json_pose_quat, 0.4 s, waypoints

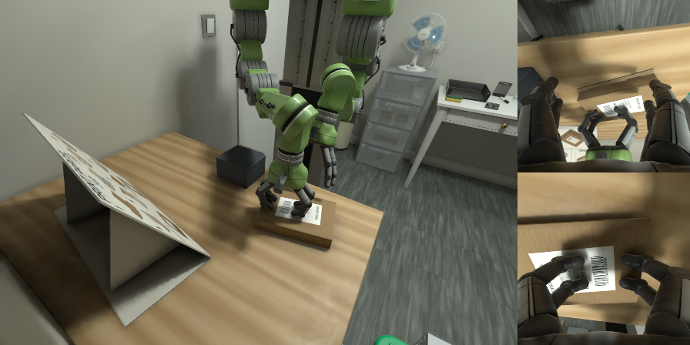R 469 198 32, 1 0 -100, 24 -97 0, 45, tips 18 -32 131, 18 30 130, -18 30 131, -18 -30 130. L 339 199 78, 34 -5 -94, 12 99 0, 126, tips 18 74 147, 18 -74 146, -18 -74 147, -18 74 147. Base. Camera 907 393 468, -70 -44 -56, -55 83 3
{"right": {"position": [0.469, 0.198, 0.032], "rotation": [0.001, 0.993, 0.118, 0.005], "gripper": 0.045, "thumb": [0.018, -0.032, 0.131], "index": [0.018, 0.030, 0.130], "middle": [-0.018, 0.030, 0.131], "ring": [-0.018, -0.030, 0.130]}, "left": {"position": [0.339, 0.199, 0.078], "rotation": [0.173, 0.060, 0.983, -0.012], "gripper": 0.126, "thumb": [0.018, 0.074, 0.147], "index": [0.018, -0.074, 0.146], "middle": [-0.018, -0.074, 0.147], "ring": [-0.018, 0.074, 0.147]}, "base": [0.000, 0.000, 0.000]}

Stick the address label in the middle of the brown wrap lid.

{"right": {"position": [0.469, 0.197, 0.024], "rotation": [0.005, 0.993, 0.119, 0.001], "gripper": 0.047, "thumb": [0.018, -0.033, 0.133], "index": [0.018, 0.029, 0.131], "middle": [-0.018, 0.029, 0.131], "ring": [-0.018, -0.028, 0.131]}, "left": {"position": [0.340, 0.200, 0.078], "thumb": [0.018, 0.073, 0.147], "index": [0.018, -0.073, 0.147], "middle": [-0.018, -0.074, 0.146]}}
